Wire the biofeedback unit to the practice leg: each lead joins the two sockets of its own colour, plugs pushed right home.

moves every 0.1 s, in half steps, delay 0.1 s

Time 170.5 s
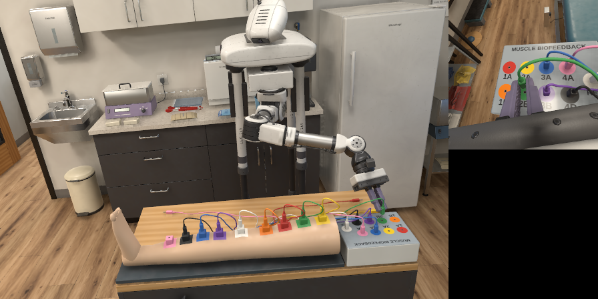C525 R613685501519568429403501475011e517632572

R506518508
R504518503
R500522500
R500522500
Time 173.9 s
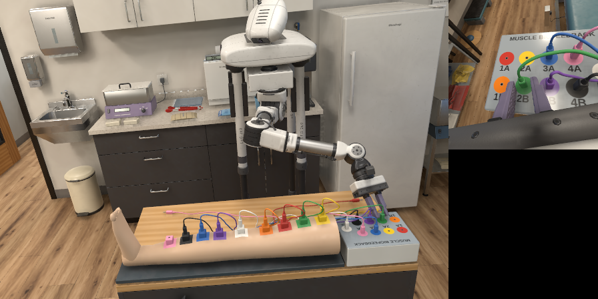C525 R614692503519567428403501474025e518636572

R488452553508508494500e477468511
R485444565516516488500e478464513
R489450563528528480500
R494464556538538473500
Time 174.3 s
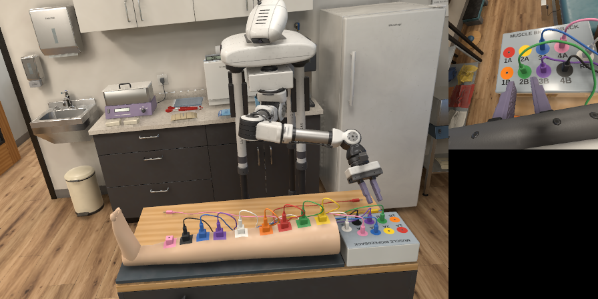C525 R612684513519570431402506480025e514631574

R499474547543542470500
R499478543544542467500
R501480542542542468500
R500480540542540468500
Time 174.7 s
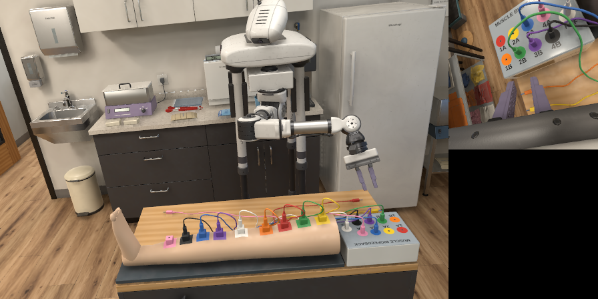C525 R611678523518583447405528512025e512632574

R501480539543540470500
R501482538543542470500
R503484538542542468500
R504488536542540468500
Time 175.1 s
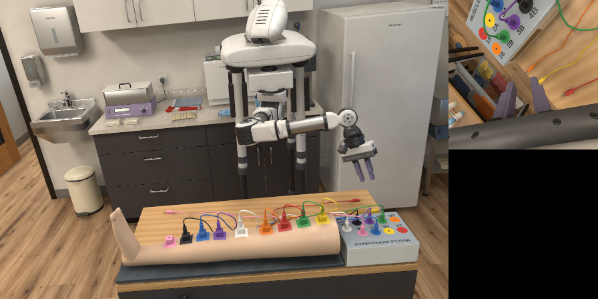C525 R612673532526592470425539553025e511636574

R508490534542540468500
R512494530542540468500
R517502525542540468500
R523512520543540470500
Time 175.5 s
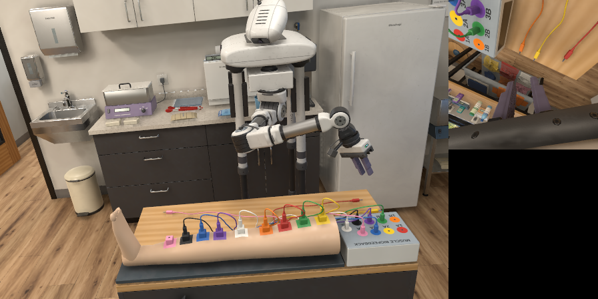C525 R614672539542590487454533582025e507644575

R535528512541540471500
R543548506540540472500
R538570501534534474500
R529582499525526479500
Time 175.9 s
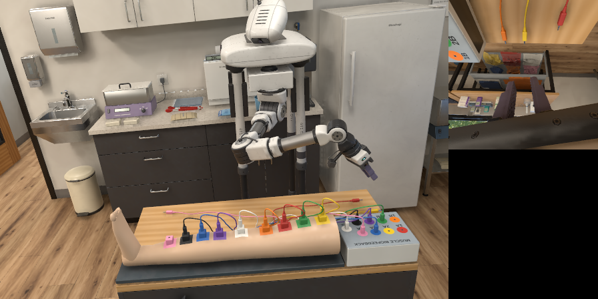C525 R621679542558581498485513598025e506656576

R518590500517518485500
R512590501511512490500
R504586500508508494500
R502576499
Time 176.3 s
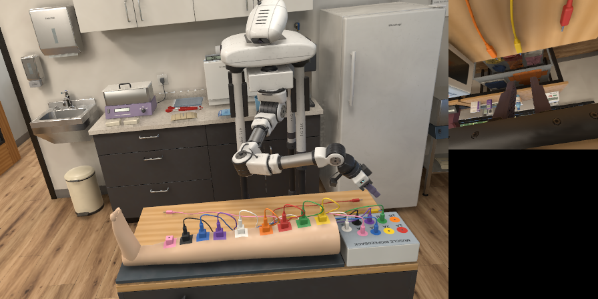C525 R625697542566575500498502600025e506671580

R499558498504502498500
R500538500502502499500e502528513
R500520500
hold
